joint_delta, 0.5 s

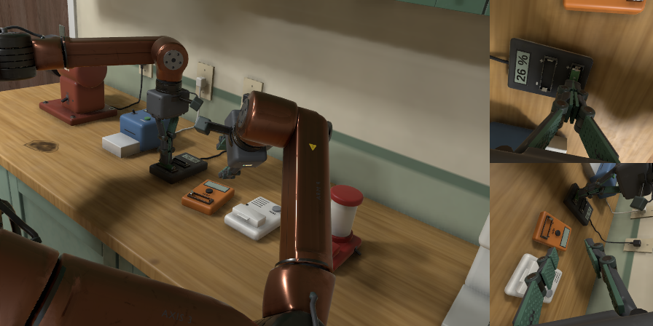R joints 48 45 -17 99 -104 73 -105, 644 -94 1066, 44 63 -64, 37 52 77, 49. L joints 83 38 -62 53 -98 94 -60, 706 156 956, 0 0 -100, -100 0 0, 0. Torso joints 386. Camera -8 -619 1468, 73 53 -44, 63 -77 11

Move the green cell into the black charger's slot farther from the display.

R500500500500499500500500 L491589545688483490596534
